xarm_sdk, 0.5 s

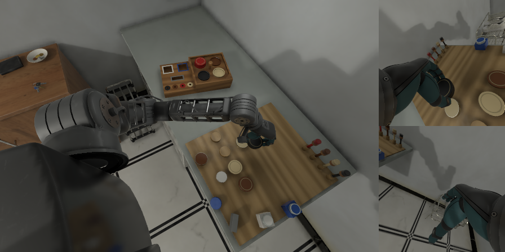R 368 -465 929, 0 0 -100, 100 0 0, 96, tips 15 -12 123, 21 106 124, 4 106 125, -13 107 122. L 500 200 885, 0 -1 -100, -92 39 0, 51, tips 15 -11 124, 24 -77 125, 7 -78 125, -10 -41 58. Base. Head 72 64. Camera 179 59 1501, 14 42 -90, 95 -31 0
right.set_servo_cartesian([367.7, -465.4, 928.6, 180.0, 0.0, 90.0])
right.set_gripper_position(850)
right.move_thumb(15.0, -12.0, 123.1)
right.move_index(21.1, 105.7, 124.2)
right.move_middle(4.0, 106.4, 125.3)
right.move_ring(-12.5, 106.7, 121.6)
left.set_servo_cartesian([500.0, 200.0, 884.8, -179.8, -0.2, -113.0])
left.set_gripper_position(455)
left.move_thumb(15.1, -11.1, 124.3)
left.move_index(24.1, -77.0, 125.1)
left.move_middle(6.5, -78.0, 125.0)
left.move_ring(-9.8, -40.8, 58.3)
base.move(0.0, 0.0, 0.0)
head.move(71.9, 64.0)

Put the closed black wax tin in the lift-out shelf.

right.set_servo_cartesian([367.5, -465.2, 928.5, 180.0, 0.0, 90.0])
right.move_index(21.1, 105.6, 124.3)
right.move_middle(3.9, 106.3, 125.3)
right.move_ring(-12.6, 106.7, 121.6)
left.set_servo_cartesian([484.1, 321.6, 895.7, -179.7, -0.2, -120.8])
left.set_gripper_position(323)
left.move_thumb(16.4, -34.8, 120.4)
left.move_index(22.5, -65.7, 123.1)
left.move_middle(6.3, -65.3, 122.0)
left.move_ring(-9.8, -41.6, 57.0)
head.move(71.8, 64.0)
